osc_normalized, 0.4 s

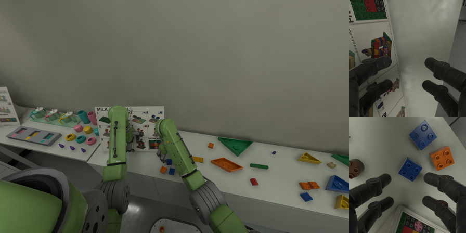R 445 118 66, 0 0 -100, -74 68 0, 43, tips 18 -29 146, 18 30 146, -18 29 146, -18 -29 146. L 443 330 115, 0 0 -100, -100 -3 0, 44, tips 18 30 146, 18 -30 146, -18 -30 146, -18 30 146. Base. Camera 114 17 722, 71 13 -70, 18 -98 0

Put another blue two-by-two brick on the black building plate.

[0.038, 0.065, -0.045, -0.005, -0.002, -0.321, 0.32, 0.000, 0.000, 0.000, 0.000, 0.000, 0.000, 0.000, 0.000, 0.000, 0.000, 0.000, 0.000, 0.000, 0.000, 0.000, 0.000, 0.000, 0.000, 0.30, 0.000, 0.000, 0.000, 0.000, 0.000, 0.000, 0.000, 0.000, 0.000, 0.000, 0.000, 0.000, 0.000, 0.000, 0.000]
